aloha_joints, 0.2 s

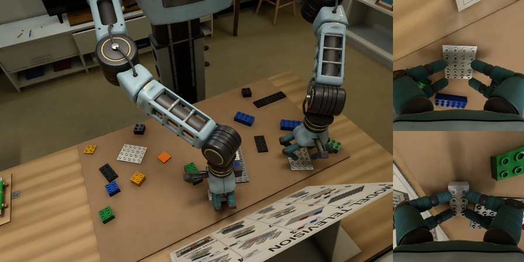R joints 68 14 -89 46 -103 71 49, 578 -132 19, 0 0 -100, -97 25 0, 20, tips 19 -18 109, 19 18 109, -19 18 110, -19 -18 110. L joints 72 18 -96 54 -97 71 -73, 569 141 35, 0 0 -100, -37 -93 0, 35, tips 19 26 110, 19 -26 110, -19 -26 110, -19 26 110. Torso joints 738. Base. Camera 879 -294 682, -62 22 -75, 39 92 -5
[1.258, 0.317, -1.674, 0.945, -1.701, 1.237, -1.283, 0.32, 0.019, 0.026, 0.110, 0.019, -0.026, 0.110, -0.019, -0.026, 0.110, -0.019, 0.026, 0.110, 1.179, 0.237, -1.558, 0.806, -1.799, 1.246, 0.856, 0.18, 0.019, -0.018, 0.109, 0.019, 0.018, 0.109, -0.019, 0.018, 0.110, -0.019, -0.018, 0.110, 0.738, 0.000, 0.000, 0.000]

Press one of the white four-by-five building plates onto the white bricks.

[1.258, 0.319, -1.674, 0.948, -1.701, 1.237, -1.281, 0.32, 0.019, 0.026, 0.110, 0.019, -0.026, 0.110, -0.019, -0.026, 0.110, -0.019, 0.026, 0.110, 1.199, 0.266, -1.558, 0.885, -1.802, 1.275, 0.911, 0.04, 0.019, -0.007, 0.101, 0.019, 0.001, 0.097, -0.019, 0.001, 0.097, -0.019, -0.001, 0.096, 0.738, 0.000, 0.000, 0.000]
